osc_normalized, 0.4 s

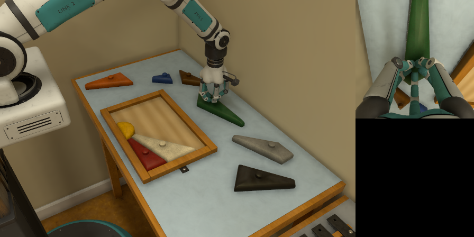R 702 44 40, 0 0 -100, -75 66 0, 15, tips 0 -13 145, 12 -4 145, 10 13 145, -11 15 146, -15 -5 146. Base. Camera 113 -744 763, 37 67 -65, 87 -49 -2

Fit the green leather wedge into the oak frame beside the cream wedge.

[-0.024, -0.015, 0.240, -0.004, 0.003, -0.070, 1.00, 0.000, 0.000, 0.000, 0.000, 0.000, 0.000, 0.000, 0.000, 0.000, 0.000, 0.000, 0.000, 0.000, 0.000, 0.000, 0.000, 0.000, 0.000]
